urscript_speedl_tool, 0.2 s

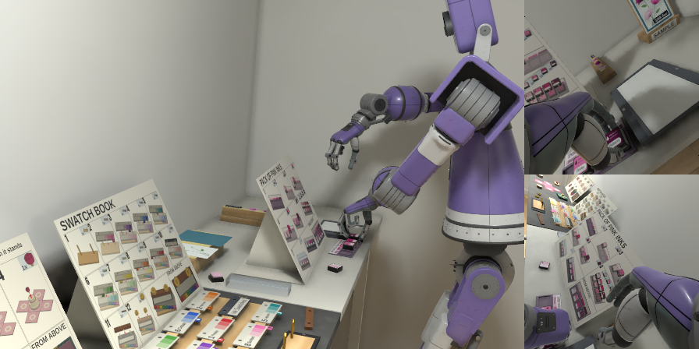R 285 382 2050, 0 100 0, -89 0 -46, 42, tips 16 19 124, 24 75 125, 6 76 125, -10 40 66. L 340 593 2008, 1 100 0, 94 -1 -33, 27, tips 16 -27 123, 24 -69 125, 7 -69 124, -10 -43 55. Base. Camera 625, 2 21 98, 100 -8 0

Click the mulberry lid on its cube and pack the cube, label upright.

speedl(in_tool([0.000, 0.000, 0.000, 0.00, 0.00, 0.00]), a=5) # right
rq_move(144) # right
set_thumb([0.000, 0.000, 0.000]) # right
set_index([0.000, 0.000, 0.000]) # right
set_middle([0.000, 0.000, 0.000]) # right
set_ring([0.000, 0.000, 0.000]) # right
speedl(in_tool([0.000, -0.001, 0.022, 0.00, 0.00, 0.00]), a=5) # left
rq_move(223) # left
set_thumb([0.000, 0.000, 0.000]) # left
set_index([0.000, 0.000, 0.000]) # left
set_middle([0.000, 0.000, 0.000]) # left
set_ring([0.000, 0.000, 0.000]) # left
set_base([0.000, 0.000, 0.00])
